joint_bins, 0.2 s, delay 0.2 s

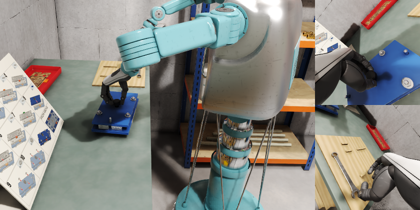R joints 97 37 -114 80 106 -30 -18, 580 -158 80, 0 0 -100, 61 79 0, 15, tips 17 26 106, 17 68 108, 6 43 74. L joints 94 70 -116 135 34 -76 103, 401 308 77, -5 -2 -100, -91 -42 5, 21, tips 14 -23 124, 25 -60 125, 6 -59 124. Torso joints 315. Base. Camera -184 1152 635, 38 -79 -49, -89 -46 5

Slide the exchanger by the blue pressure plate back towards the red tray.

128 127 128 127 128 128 128 41 128 128 128 128 128 128 128 128 128 128 126 130 121 132 129 127 17 128 128 128 128 128 128 128 128 128 128 128 128 128
